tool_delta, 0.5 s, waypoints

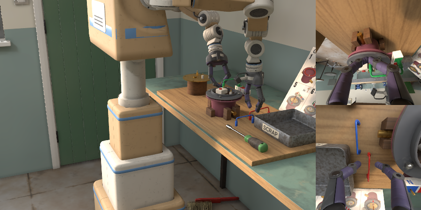R 366 517 1411, 6 100 2, -37 0 93, 33, tips 0 -26 147, 0 24 147. L 255 469 1544, 8 82 -57, 99 -1 12, 0, tips 0 6 144, 0 -4 145. Base. Camera 591, 0 34 94, 100 1 0

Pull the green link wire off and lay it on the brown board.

R499521432498501472564t500469499i500532500 L504498506501501499501t500478487i500534477 B500500500
